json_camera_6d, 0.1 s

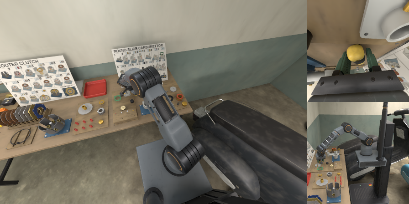R -121 -82 853, 39 30 87, -57 -66 49, 42. Base. Head -17 54. Camera 650, 0 -59 -80
{"arm": {"position": [-0.121, -0.082, 0.853], "rotation": [-0.722, 0.687, 0.080, -0.574, -0.660, 0.485], "gripper": 0.042}, "base": [0.000, 0.000, 0.000], "head": [-0.295, 0.935]}

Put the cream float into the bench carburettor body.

{"arm": {"position": [-0.121, -0.082, 0.853], "rotation": [-0.722, 0.688, 0.080, -0.575, -0.659, 0.485], "gripper": 0.007}, "base": [0.000, 0.000, 0.000], "head": [-0.294, 0.935]}
